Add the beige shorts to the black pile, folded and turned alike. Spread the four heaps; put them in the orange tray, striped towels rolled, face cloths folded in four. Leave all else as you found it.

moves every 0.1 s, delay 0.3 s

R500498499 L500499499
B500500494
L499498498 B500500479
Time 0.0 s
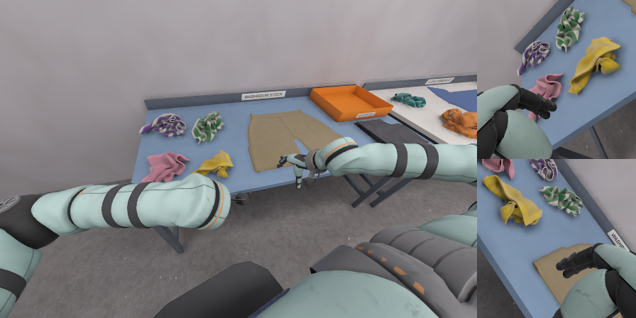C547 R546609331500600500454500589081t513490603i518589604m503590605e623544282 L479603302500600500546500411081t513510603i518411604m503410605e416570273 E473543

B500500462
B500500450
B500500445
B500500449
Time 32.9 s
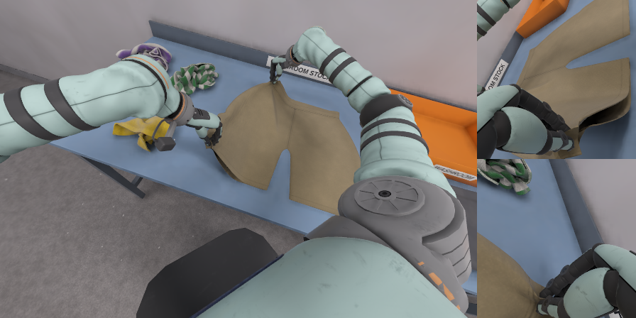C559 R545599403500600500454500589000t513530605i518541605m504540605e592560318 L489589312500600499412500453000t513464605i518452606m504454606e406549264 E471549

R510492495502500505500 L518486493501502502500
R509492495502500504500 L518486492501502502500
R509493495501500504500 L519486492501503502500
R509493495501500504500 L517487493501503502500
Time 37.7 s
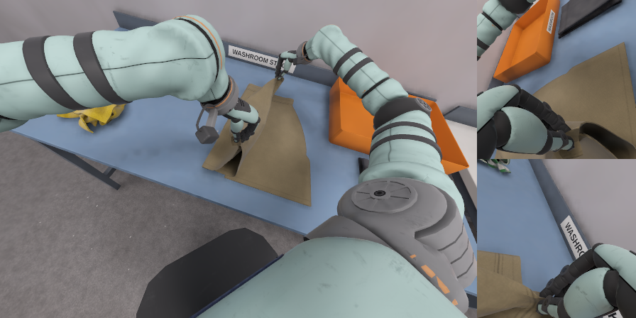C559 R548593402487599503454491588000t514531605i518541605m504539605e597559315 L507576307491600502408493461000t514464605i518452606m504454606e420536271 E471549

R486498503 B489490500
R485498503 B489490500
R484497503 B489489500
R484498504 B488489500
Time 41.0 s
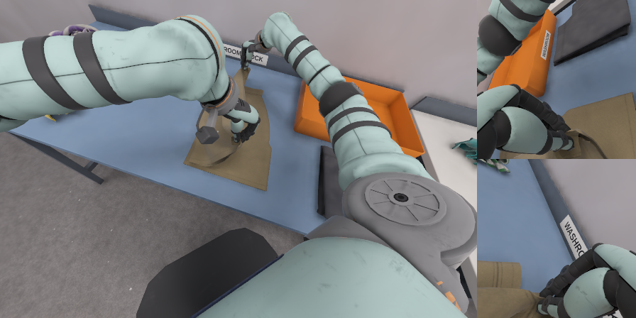C559 R514593413487599503454491588000t514531605i518541605m504539605e568562328 L507575306491600502408493461000t514464605i518452606m504454606e421536271 E471549

R508504495502499504500 L511510496501503502500
R507503495502498504500 L510511496500504502500
R507503495502498505500 L510511496500504502500
R507504495502499505500 L511510496501504502500
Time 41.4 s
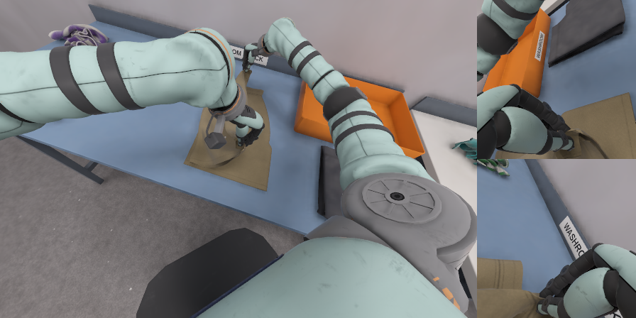C559 R516594412483598505453488588000t514531605i518541605m504539605e573564326 L509578306489599502407491464000t514464605i518452606m504454606e424538272 E472549

R507504495501499504500 L511510496501503502500
R507504495501498504500 L511510496501503502500
R507503495502499504500 L510511496500504502500
R506504495502499504500 L509513496500503502500
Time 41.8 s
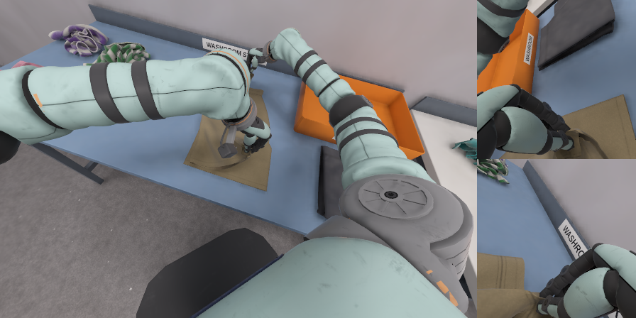C559 R519597411475597508452481586000t514531605i518541605m504539605e578567324 L515585305486599504406488470000t514464605i518452606m504454606e429540274 E471549

R505505496502499503500 L508514496501502502500
R504506496501499503500 L507515497501502502500
R504506496501499503500 L507515498500502502500
R504506496502499503500 L508515497501502502500
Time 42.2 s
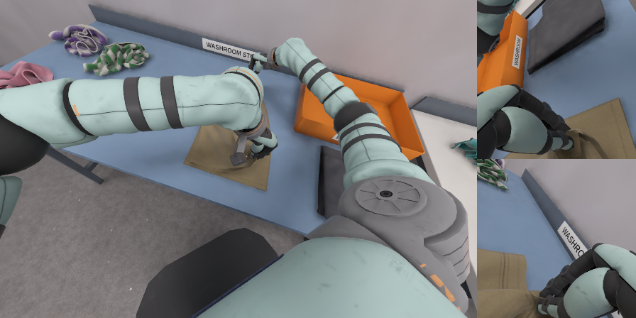C559 R522600409470595509452476584000t514531605i518541605m504539605e582570321 L519591304483598505405484474000t514464605i518452606m504455605e435543275 E471549

R505506496501499503500 L508515497501501502500
R505505496501500503500 L508514497500501502500
R504506495502500503500 L507515497500502502500
R504506496502499503500 L508515497501502502500
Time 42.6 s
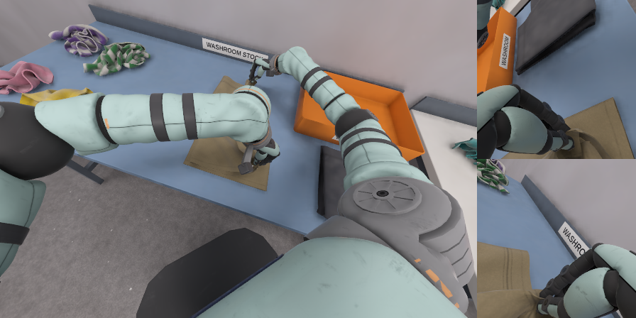C559 R524603408465593511452472583000t514531605i518541605m504539605e584573319 L523598304479598506404481477000t514464605i518452606m504455605e439547276 E471549

R504505496501499503500 L507514497501502502500
R502503497 L504508498
hold
hold
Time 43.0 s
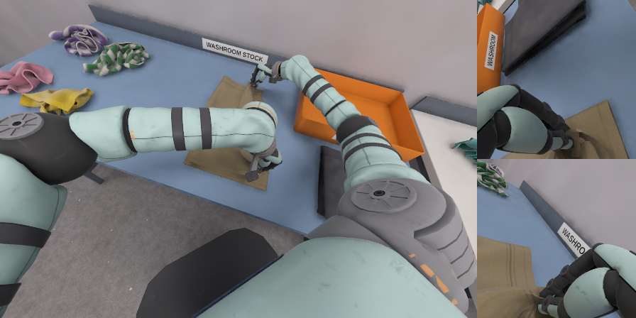C559 R526607407461591512453468582000t514531605i518541605m504539605e586576317 L526605303476597507405478479000t514463605i518452606m504455605e444550276 E471549

hold
hold
R501501498 L499501497
R502504498 L497505495
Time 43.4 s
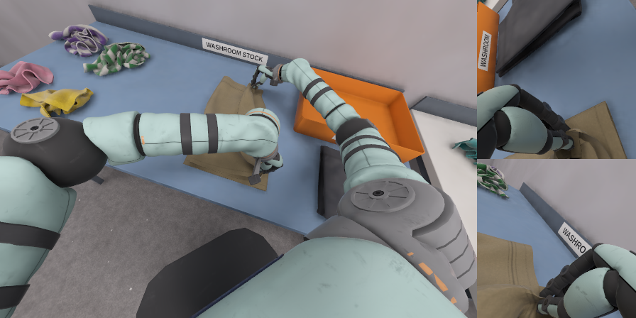C559 R526608407459591512453468582000t514531605i518541605m504539605e586578316 L527608303475597507405477480000t514463605i518452606m504455605e446552276 E471549

R502504498 L497506495
R502504498 L497506495
R502505498 L497506495
R501504499 L498505495
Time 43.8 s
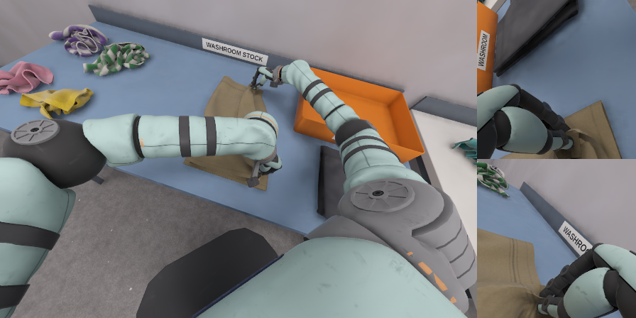C559 R527609407459591512453468582000t514531605i518541605m504539605e586578316 L527609302475597508405477480000t514463605i518452606m504455605e445552276 E471549

R500501499 L499502496
R500499498
hold
hold
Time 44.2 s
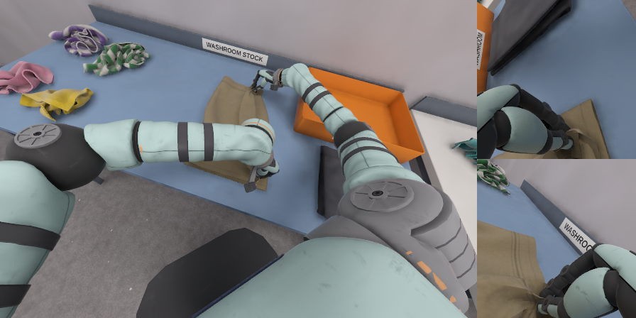C559 R528612407459591512453468582000t514531605i518541605m504539605e586580316 L526613300475597508405477480000t514463605i518452606m504455605e444554276 E471549

Rt505539477 Lt505460475m500513492
Rt503528486i498487493m500496496 Lt502473486i499516492m500505496
Rt500503497i500509500m500512499 Lt500499497i499498498m499491499
Rt499484500i500524502m500523502 Lt498521500i499484500m500484500
Rt499480500i499521500m500525501 Lt498525499i495480500m500484500
Rt499479501i499520499m501520500 Lt499527499i497482500m500485500
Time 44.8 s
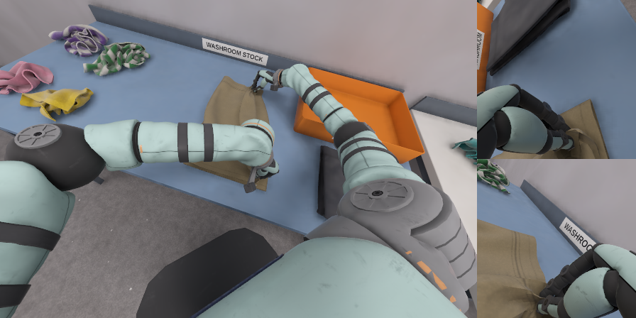C559 R528613407459591512453468582000t514531605i518541605m503539605e586580315 L526613300475597507405477480000t515463605i520452606m504455605e444554276 E471549

Rt500490500i499508499m500509499 Lt500512499i499493499m500492500
Rt500498500i500503500m500502500 L499499499i500499500
Rm500499500 Lt500499501
hold
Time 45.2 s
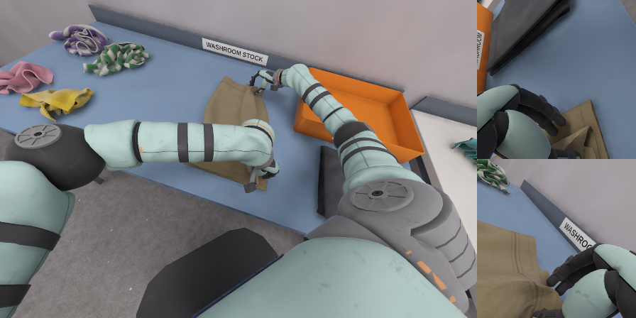C559 R528612407459591512453468582035t513515605i518563606m503563606e586580315 L526613300475597507405477480034t513483605i518435605m504438605e444554276 E471549

hold
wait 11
R501491498499500498500 L501492498500498499500
R503484498499501495500 L502486497500496498500
R504482498498501494500 L501484497501496497500
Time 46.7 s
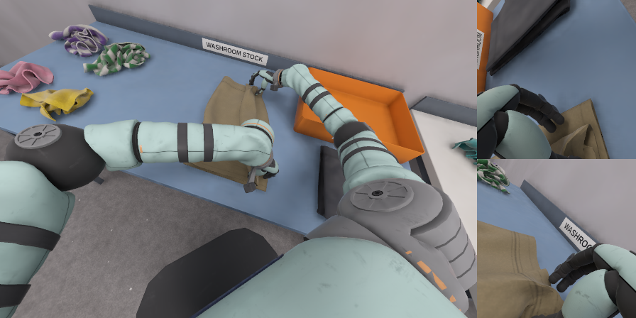C559 R528612407459591512453468582040t513513605i518566606m503565605e586580315 L526613300475597507405477480040t513487605i518434605m504434605e444555276 E471549

R504483498498501495500 L501484497501497497500
R503483498498501495500 L501485497500497497500
R503483498498501494500 L502485497500496497500
R504482498498501494500 L502485497500496497500
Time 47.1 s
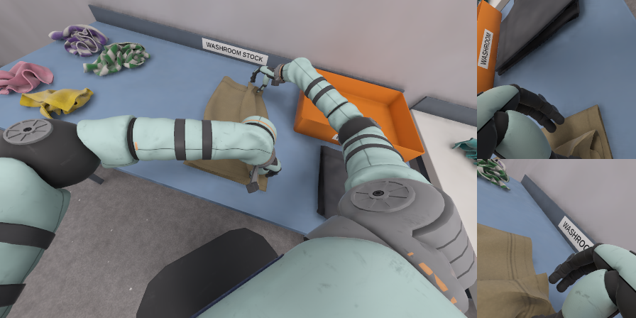C559 R529608407465593511452472583040t513513605i518566606m503565605e587576317 L526609300478597507405480476040t513487605i518434605m504434605e443552276 E471549

R505483496498501495500 L499485498500496497500
R509483489498501495500 L486486504499496497500
R514483481498501495500 L472488510499496496500
R516484477498501495500 L466489513499496496500
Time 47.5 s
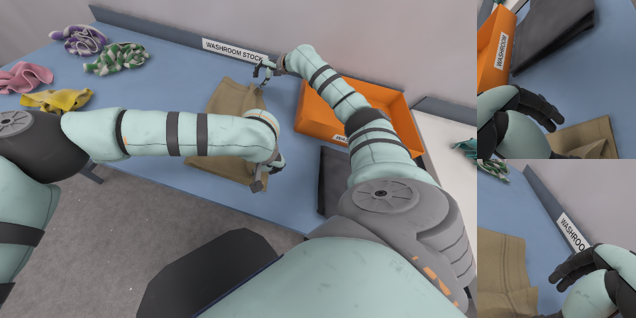C559 R531601406473596508451479585040t513513605i518566606m503565605e589570318 L527602299482598506406484471040t513487605i518434605m504434605e442549276 E471549

R517484476498501494500 L466490513499497497500
R518484476498501494500 L467490513499497497500
R518484476498501495500 L467489513500496496500
R517484476498500495500 L466489513500496496500
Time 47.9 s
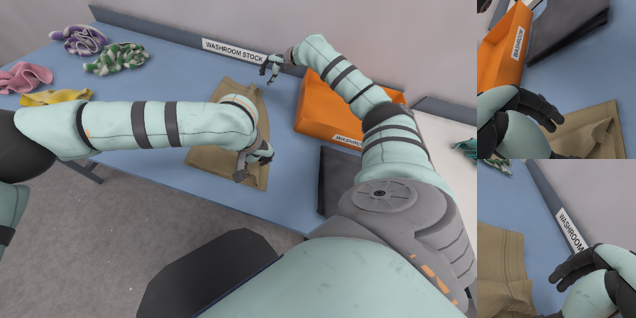C559 R537595400481598506451485586040t513513605i518566606m503565605e596563315 L518597303487599504407489465040t513487605i518434605m504434605e431548275 E471549

R517484477497500495500 L466489513499496497500
R518484477497501495500 L466490514499496497500
R518484476498501495500 L466489514499496497500
R518484476498501495500 L466490513499496497500
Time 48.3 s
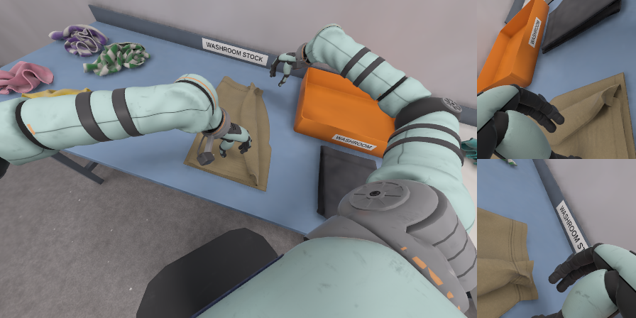C559 R545589390489599505452491587040t513513605i518566606m503565605e606553309 L503593309493600502409495460040t513487605i518434605m504434605e417549270 E471549

R516485478497501495500 L469490512500497497500
R510490486 L481493507500498498500
R504495494499500499500
L500499500
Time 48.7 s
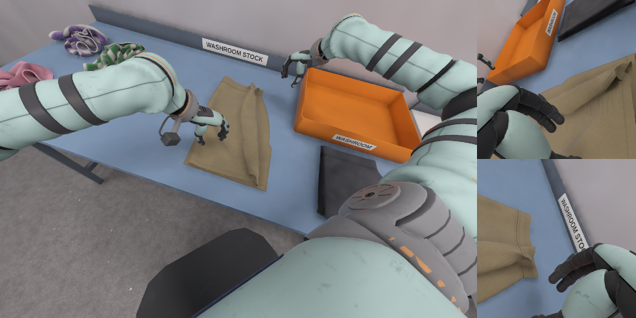C559 R553583381496600502452496588040t513513605i518566606m503565605e612538300 L490590315498600500411498455040t513487605i518434605m504434605e407549265 E471549

hold
hold
hold
R500497496
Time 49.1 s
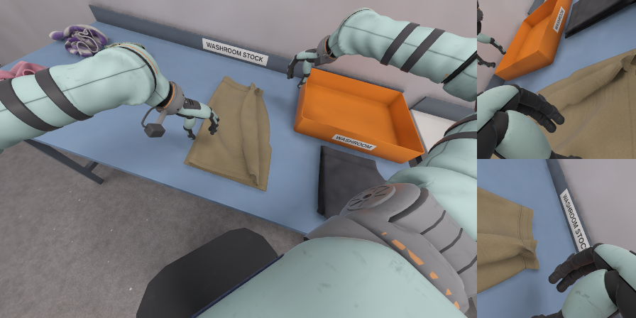C559 R556580377500600500453500588040t513513605i518566606m503565605e612530298 L483588318500600500412500453040t513487605i518434605m504434605e405550264 E471549

hold
hold
hold
B500501497
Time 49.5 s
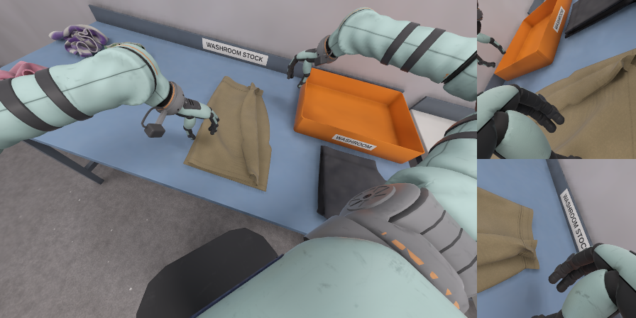C559 R556580377500600500453500588040t513513605i518566606m503565605e612530298 L483588318500600500412500453040t513487605i518434605m504434605e405550263 E471549

B502503490
B505505479
B507508468
B509511458
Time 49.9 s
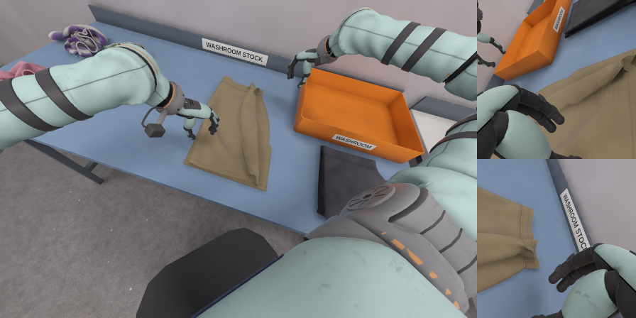C559 R556580377500600500453500588040t513513605i518566606m503565605e612530297 L483588318500600500412500453040t513487605i518434605m504434605e405550263 E471549

B511514449
B512516441
B514517434
B516518429
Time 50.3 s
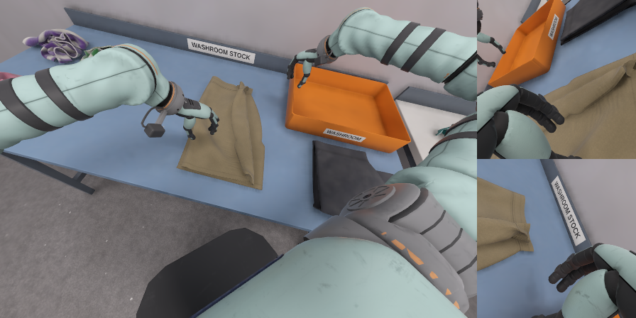C559 R556580377500600500453500588040t513513605i518566606m503565605e612530298 L483588318500600500412500453040t513487605i518434605m504434605e405550263 E471549

B516519425
B516519423
R501498497 B517519424
B516519426
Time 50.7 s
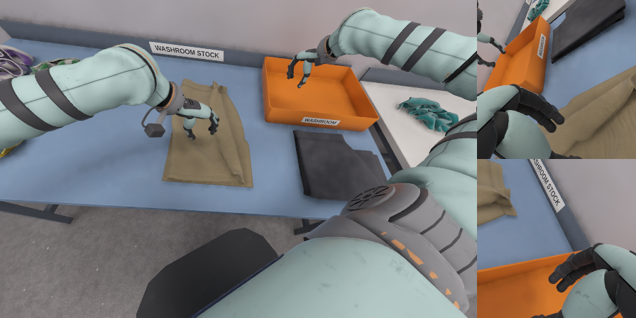C559 R556580377500600500453500588040t513513605i518566606m503565605e612530298 L483588318500600500412500453040t513487605i518434605m504434605e405550264 E471549

B515519429
B515517433
B513515440
B511514448
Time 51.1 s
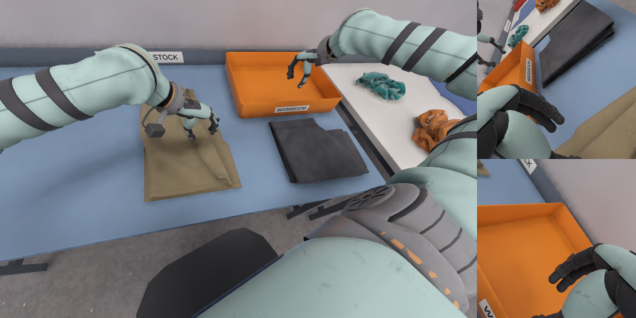C559 R556580377500600500453500588040t513513605i518566606m503565605e612529297 L484588318500600500412500453040t513487605i518434605m504434605e405549263 E471549

B509512457
B507509467
B505506477
B502503488
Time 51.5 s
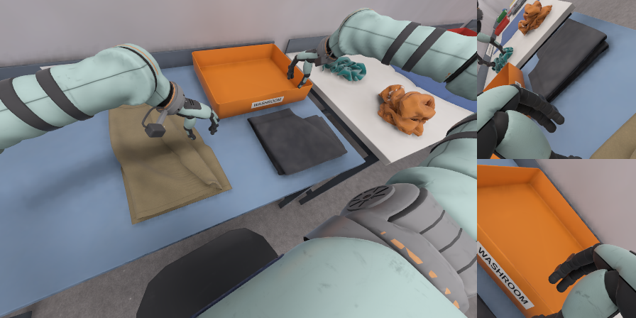C559 R556580377500600500453500588040t513513605i518566606m503565605e612529297 L484588318500600500412500453040t513487605i518434605m504434605e405549263 E471549

hold
hold
hold
hold
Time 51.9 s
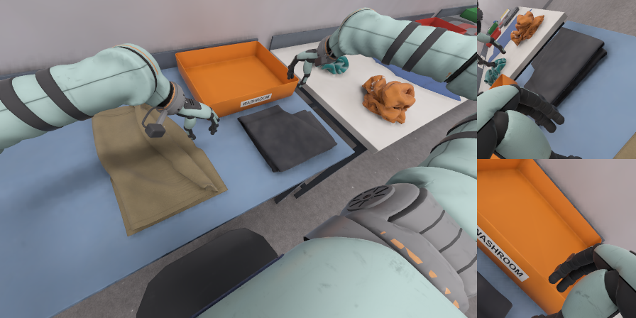C559 R556580377500600500453500588040t513513605i518566606m503565605e612529297 L484588318500600500412500453040t513487605i518434605m504434605e406549263 E471549

hold
hold
hold
hold
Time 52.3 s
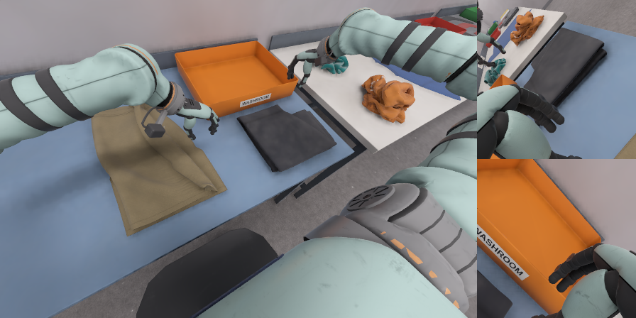C559 R556580377500600500453500588040t513513605i518566606m503565605e612529297 L483588318500600500412500453040t513487605i518434605m504434605e405550264 E471549

E510500
E535500
E567500
E590500
E594500
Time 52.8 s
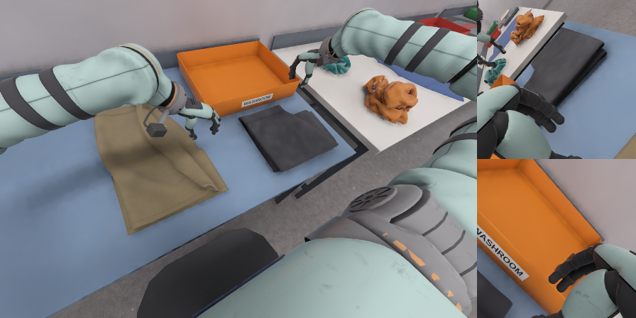C559 R560580375500600500455500589040t513513605i518566606m503565605e613529295 L486588319500600500411500455040t513487605i518434605m504434605e406549266 E473549

E576500
hold
hold
hold
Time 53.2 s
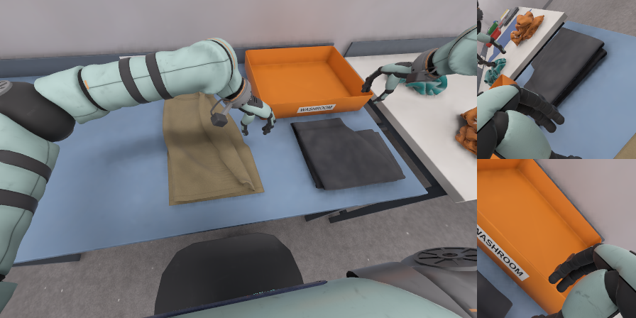C561 R607580345500600500489500599040t513513605i518566606m503565605e629529251 L518587318500600500401500489040t513487605i518434605m504434605e424549296 E494549

hold
hold
hold
hold
L491502506500498500500t500495499i500504500m500504500
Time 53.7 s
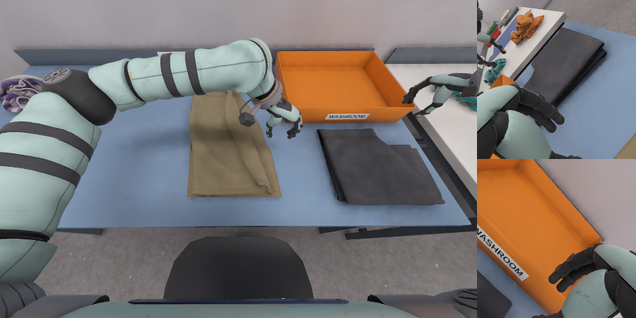C561 R619580333500600500500500600040t513513605i518566606m503565605e630529237 L527587315500600500400500500040t513487605i518434605m504434605e432549304 E500549

L483506513500495500500i500505500
L480507515500494500500t500495500i500505500m500504500
L479507514500495500500t500497500i500504500m500504500
L480507514500495500500t500493499i500505499m500502500
L481507515500495500500t500499500i500501500
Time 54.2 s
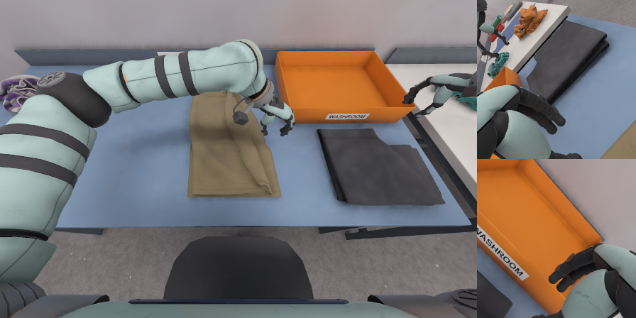C561 R619580333500600500500500600040t513513605i518566606m503565605e630529237 L522589319500600500400500495033t513483604i518438605m504437605e429550303 E500549

L481506515501495500500t500495499i500504499m500501500
L480507515501495500500t501486497i499509498m500505499
L480507514500495500500t500499500i500501500m499500500
L480507514500494500500t499505501i500496501m500500501
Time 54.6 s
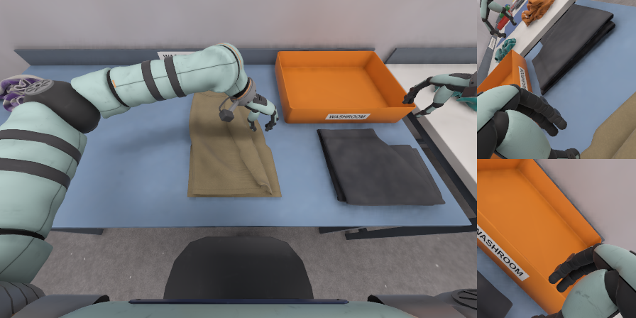C561 R619580333500600500500500600040t513513605i518566606m503565605e631529237 L514593326500600500401500487025t513479604i518442605m504440605e422552302 E500549

L481506515500494500500t499509502
L481506515500495500500
L481507514500495501500i500499500
L481507515500495501500
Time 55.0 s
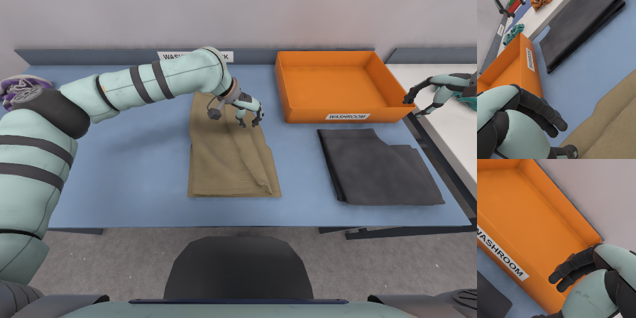C561 R619580333500600500500500600040t513513605i518566606m503565605e631529237 L505597333500600500402500479022t513477604i518443605m503441605e416555300 E500549

L481507515500495500500
L482507513501495500500
L488507508501497500500
L495507502
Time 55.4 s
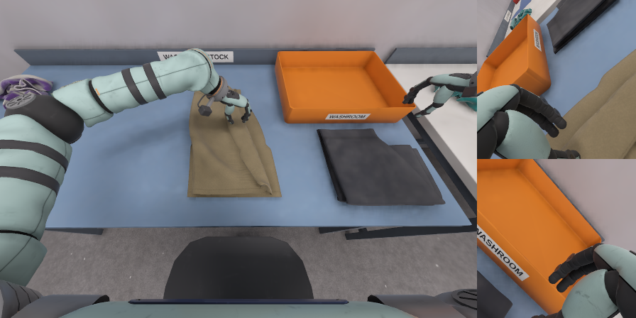C561 R619580333500600500500500600040t513513605i518566606m503565605e631529237 L497601340500600499404500471026t512480605i518441605m504441606e413556298 E500549

L499507500
L499506500
L498506500
L498507500
